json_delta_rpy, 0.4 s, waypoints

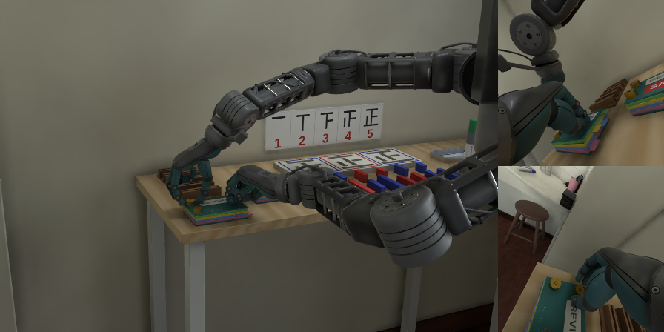R 692 -121 42, 1 0 -100, 99 13 1, 27, tips 15 26 124, 23 68 125, 6 68 126, -10 41 66. L 593 -129 37, 58 -35 -74, -63 38 -67, 0, tips 15 -49 122, 25 -50 126, 7 -51 126, -10 -41 62. Base. Camera 578 1203 541, -1 -95 -30, -100 1 2

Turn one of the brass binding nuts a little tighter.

{"right": {"position": {"x": 1.0, "y": 0.5, "z": 0.0}, "rotation": {"roll": 0.2, "pitch": -0.4, "yaw": 13.9}, "thumb": {"thumb_x": -0.2, "thumb_y": 0.4, "thumb_z": 0.2}, "index": {"index_x": 0.0, "index_y": -0.1, "index_z": 0.0}, "middle": {"middle_x": 0.0, "middle_y": -0.1, "middle_z": 0.0}, "ring": {"ring_x": 0.0, "ring_y": 0.0, "ring_z": 0.1}}, "left": {"position": {"x": -0.3, "y": 1.3, "z": -6.0}, "rotation": {"roll": 0.3, "pitch": 0.4, "yaw": 0.1}, "thumb": {"thumb_x": 0.1, "thumb_y": -0.3, "thumb_z": 0.0}, "index": {"index_x": -2.7, "index_y": 6.9, "index_z": -2.3}, "middle": {"middle_x": -0.3, "middle_y": 6.0, "middle_z": -2.6}, "ring": {"ring_x": 0.0, "ring_y": 0.0, "ring_z": 0.1}}, "base": {"forward": 0.0, "left": -0.2, "turn_left": 0.0}}
